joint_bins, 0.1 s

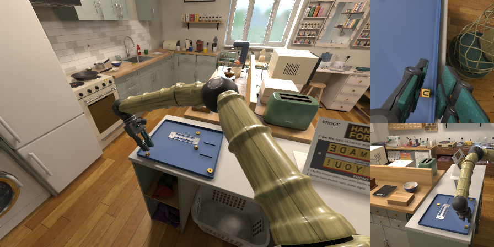R joints 105 -8 64 70 -58 -103 -169, 684 197 968, -29 -47 -84, -86 51 1, 24. Torso joints 643. Base. Camera 138 0 1508, 81 0 -59, -1 -100 0

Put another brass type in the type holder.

127 127 128 127 127 128 126 54 128 128 128 128
